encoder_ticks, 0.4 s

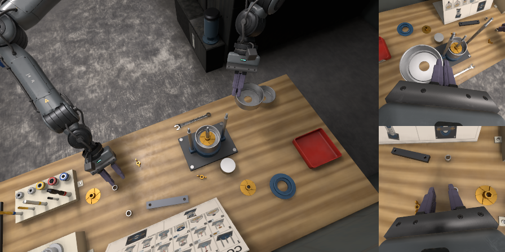R joints 82 62 -116 81 -17 -3 -84, 629 -435 63, 62 15 -77, 24 -97 0, 33. L joints 87 42 -90 112 -54 -24 -63, 559 71 235, 53 -37 -77, -57 -82 0, 5. Torso joints 456. Base. Camera 884 -183 821, -42 9 -90, 36 93 -7
2977,2756,730,2972,1855,2010,1088,33,3043,2521,1020,3324,1434,1773,1337,5,456,0,0,2048

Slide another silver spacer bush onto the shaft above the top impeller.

2962,2750,728,2896,1874,2080,1060,33,3048,2514,1022,3326,1427,1774,1343,0,456,0,0,2048
